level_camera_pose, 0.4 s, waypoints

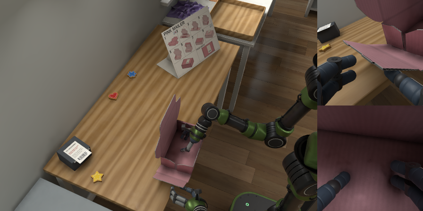R 131 1354 951, -46 88 13, 14 -7 99, 55, tips 0 -37 146, 12 36 146, -12 36 146. L 87 1301 669, -61 26 75, 77 39 50, 38, tips 0 28 146, 12 -27 147, -12 -26 146. Base. Camera 2156, 0 75 67, 100 0 0
R533838488454588513514493599055t500500500i500500500m500500500 L522825417439526575577539550038t500500500i500500500m500500500 B500500500

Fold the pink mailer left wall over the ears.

R533841488454588511514495599060t500497500m500504502 L524818426445530578580492559038t500500499
